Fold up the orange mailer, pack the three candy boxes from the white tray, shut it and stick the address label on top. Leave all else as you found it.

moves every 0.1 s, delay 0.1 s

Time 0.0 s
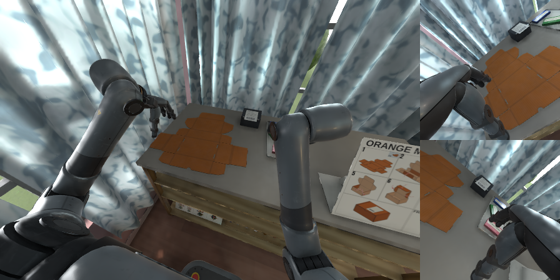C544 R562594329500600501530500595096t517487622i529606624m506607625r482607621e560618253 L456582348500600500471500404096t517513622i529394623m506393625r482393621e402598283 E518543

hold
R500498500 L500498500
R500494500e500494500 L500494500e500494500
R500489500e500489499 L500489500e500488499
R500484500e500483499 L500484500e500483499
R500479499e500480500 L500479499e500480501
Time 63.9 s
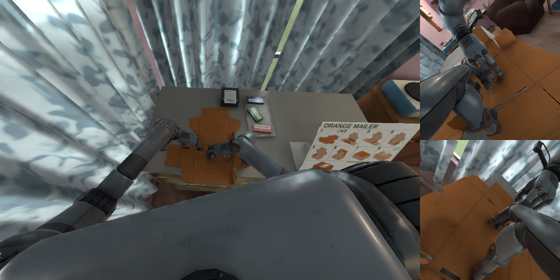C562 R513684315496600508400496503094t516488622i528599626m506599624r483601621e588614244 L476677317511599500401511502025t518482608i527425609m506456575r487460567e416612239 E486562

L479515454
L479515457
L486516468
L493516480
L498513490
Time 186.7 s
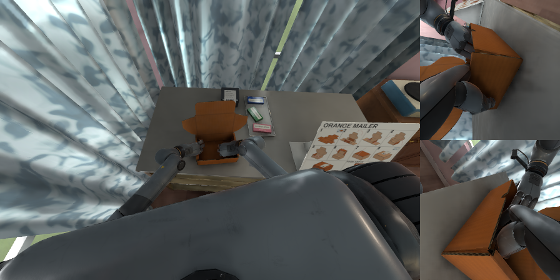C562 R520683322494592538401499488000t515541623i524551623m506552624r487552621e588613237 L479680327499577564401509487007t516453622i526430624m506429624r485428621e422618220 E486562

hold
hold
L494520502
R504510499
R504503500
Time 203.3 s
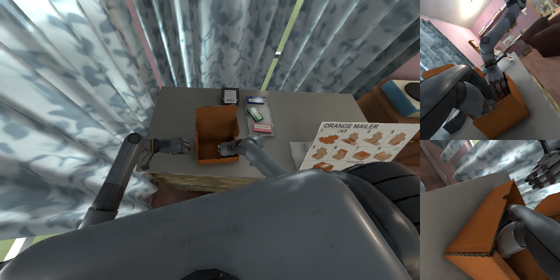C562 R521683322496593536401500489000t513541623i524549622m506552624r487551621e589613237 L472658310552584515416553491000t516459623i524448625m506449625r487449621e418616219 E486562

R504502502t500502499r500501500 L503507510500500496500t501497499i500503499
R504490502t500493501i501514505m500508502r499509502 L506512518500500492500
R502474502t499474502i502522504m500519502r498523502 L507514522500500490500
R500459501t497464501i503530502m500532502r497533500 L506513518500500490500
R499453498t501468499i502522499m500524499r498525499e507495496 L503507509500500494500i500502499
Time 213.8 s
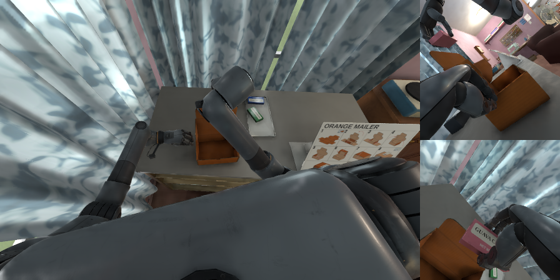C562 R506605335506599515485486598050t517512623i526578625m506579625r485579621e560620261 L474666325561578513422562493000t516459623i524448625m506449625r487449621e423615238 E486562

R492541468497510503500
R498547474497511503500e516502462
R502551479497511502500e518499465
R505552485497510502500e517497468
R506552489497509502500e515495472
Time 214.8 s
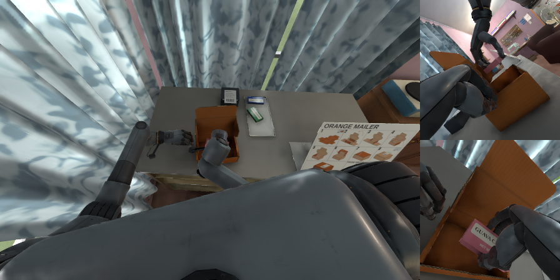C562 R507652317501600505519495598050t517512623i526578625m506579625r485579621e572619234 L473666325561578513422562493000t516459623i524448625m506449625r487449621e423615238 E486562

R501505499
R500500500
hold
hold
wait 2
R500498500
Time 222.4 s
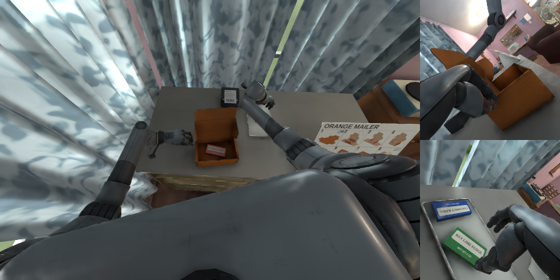C563 R573663389504600502589495546068t517504624i527588625m506589625r484589621e573604290 L474666325561578513422562493000t516459623i524448625m506449625r487449621e423615238 E486562

R499500504501501500500
R501500499
hold
hold
hold
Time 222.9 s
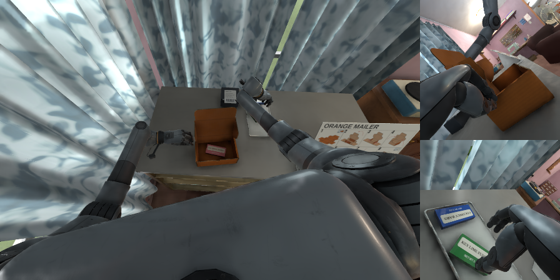C562 R573663392504600503590495544068t517504624i527588625m506589625r484589621e571604292 L473666325561578513422562493000t516459623i524448625m506449625r487449621e423615238 E486562

R501507500502500501500
R501515498505500502500
R502524497507499503500
R503529497509499504500
R502527498508499504500
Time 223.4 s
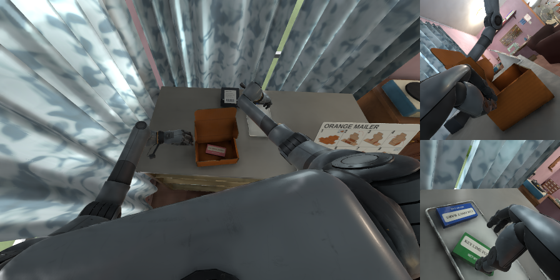C562 R573670392501599510590495544068t517504624i527588625m506589625r484589621e572606288 L473666325561578513422562493000t516459623i524448625m506449625r487449621e423615238 E486562

R501522498
R500517500
R499515500
R499512500
R500508500
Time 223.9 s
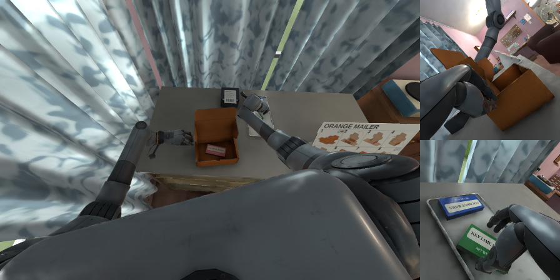C562 R573681391498599516589495545068t516504624i527588625m506589625r484589621e569607288 L473666325561578513422562493000t516459623i524448625m506449625r487449621e423615238 E486562

hold
R500501500
hold
hold
Rt500505500i499494500m500494500r500495500
Rt500511500i499489500m500489500r501489500
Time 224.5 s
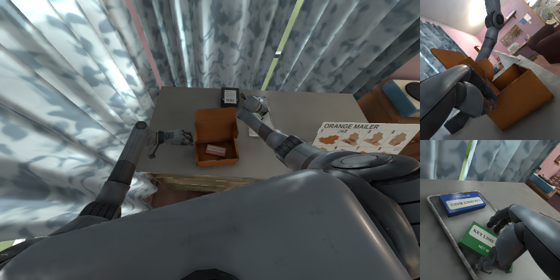C562 R574683391498599516589495545068t516504624i527588625m506589625r484589621e569607289 L473666325561578513422562493000t516459623i524448625m506449625r487449621e423615238 E486562

Rt501512500i499488500m500488500r501489500
Rt501511500i499488500m500488500r501488500
Rt500499500i500499500m500495500r501491500
Rt501505500i500499500m500501500r500499500
Rt500512499i500497499m500501499r500499499
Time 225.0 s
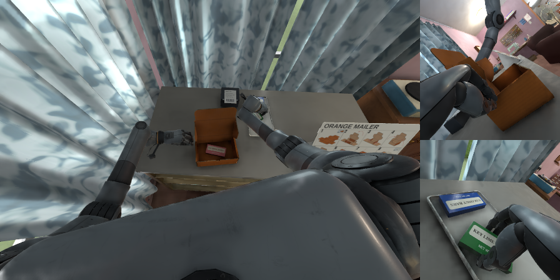C562 R574682391498599515589495544052t517509624i526578625m506577625r485575622e569607289 L473666325561578513422562493000t516459623i524448625m506449625r487449621e423615238 E486562

Rt500518498i500493499m500500499r500499499
Rt500516499m500498499r500498499
Rt500516498i499490499m500495499r500498500
hold
Rm500495499
hold
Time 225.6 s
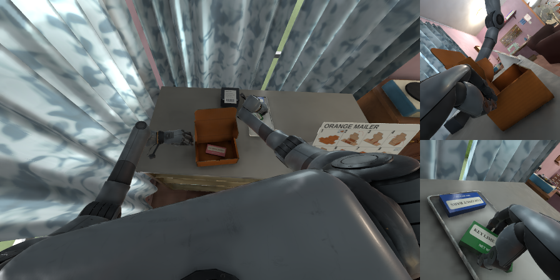C562 R573683391498599515589495544049t516512623i526577625m506577624r485577621e569607289 L473666325561578513422562493000t516459623i524448625m506449625r487449621e423615238 E486562

hold
R501495499
R501489499
R500481500501500500500
R499475497500499500500
R499467485498494500500e526503481
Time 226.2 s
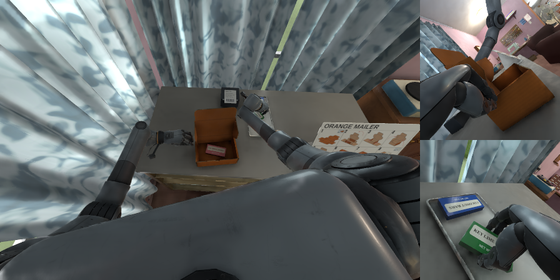C562 R573677391498599516589495544049t516512623i526577625m506577624r485577621e572608286 L473666325561578513422562493000t516459623i524448625m506449625r487449621e423615238 E486562

R499463473495488500500e536503470
R500465463494484500500e539501464
R501470458494483500500
R501478454493482500500
R500483452493482501500
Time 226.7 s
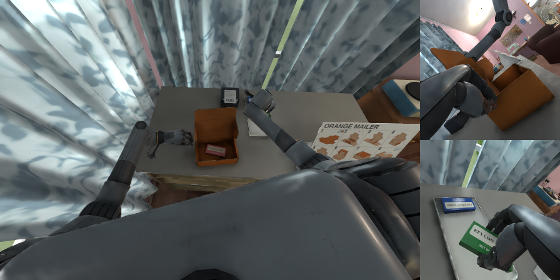C562 R573661376495600508578498562049t516512623i526577625m506577624r485577621e588608271 L473666325561578513422562493000t516459623i524448625m506449625r487449621e423615238 E486562

R499489450494483501500
R497493448495484501500e528486457
R494496447496485501500e525484458
R490498448496486502500t502516499e520483458
R486501449497487502500
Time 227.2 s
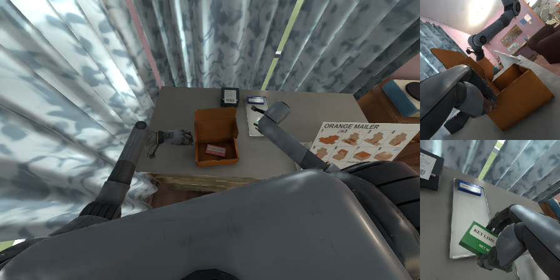C562 R572655346494600496554506584049t516512623i526577625m506577624r485577621e605601244 L473665325561578513422562493000t516459623i524448625m506449625r487449621e423615238 E486562

R483502450498488502500
R478502451499490502500
R474502454499491502500
R469502457500492502500e500491473
R465502461501493502500e497494477
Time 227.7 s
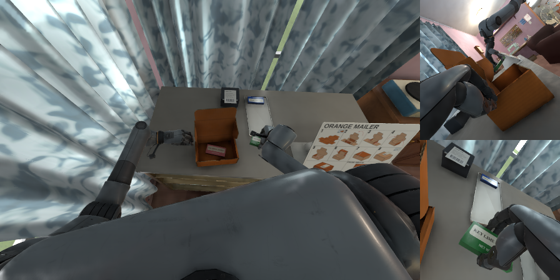C562 R561656320492599493536510593049t516512624i526577625m506577624r485577621e608594225 L473666325561578513422562493000t516459623i524448625m506449625r487449621e423615238 E486562

R460502467502494502500e492501482
R456501472503495503500e487507487
R452500480504496503500e483515493
R450499487504497502500e478521500
R449499497504497502500e474526509
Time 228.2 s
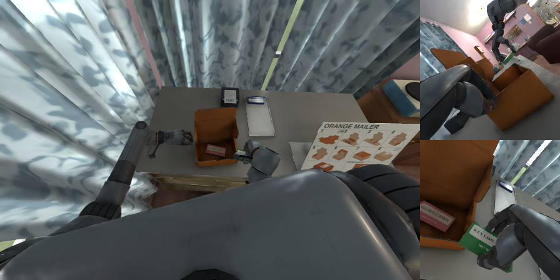C562 R538657305488599498526505596049t517512624i526577625m506577624r485577621e600600219 L473666325561578513422562493000t516459623i524448625m506449625r487449621e423615238 E486562

R449500507505497502500e471529516
R451500516505497502500e469529523
R455500522505498501500e469527527
R465500522504498501500
R476500518503498501500
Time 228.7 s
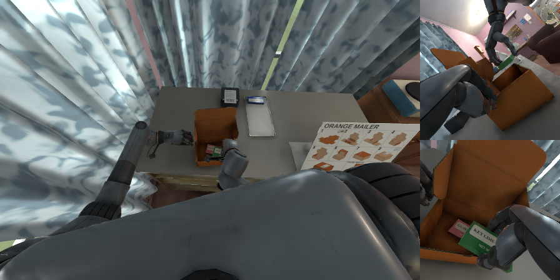C562 R512656311486599507522497597049t517512624i526577625m506577624r485577621e584614230 L473666325561578513422562493000t516459623i524448625m506449625r487449621e423615238 E486562

R488500510
hold
R501499500500500500500
hold
R500500500
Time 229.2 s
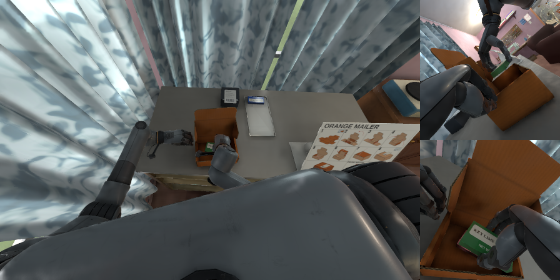C562 R507656315486599508520495598049t517512624i526577625m506577624r485577621e582615233 L473665325561578513422562493000t516459623i524448625m506449625r487449621e423615238 E486562

R500502504
R500505509
R499509513
R499513514
R499520510
